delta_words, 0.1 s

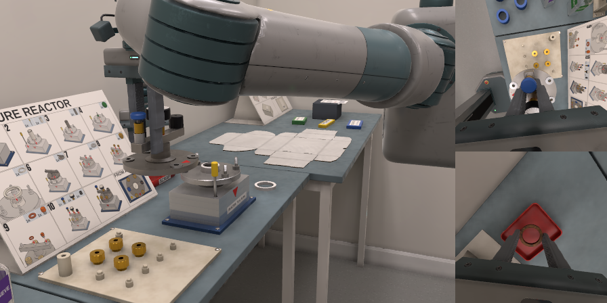R -231 373 1208, 0 100 0, 97 0 24, 56. L -141 197 762, 0 100 0, -91 0 41, 22. Base. Camera 414, 0 27 96, 100 2 0

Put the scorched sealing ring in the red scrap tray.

R right 1 down 15 near 1 close 10 L right 1 up 4 away 1 tipaway 1 close 21 B500500500
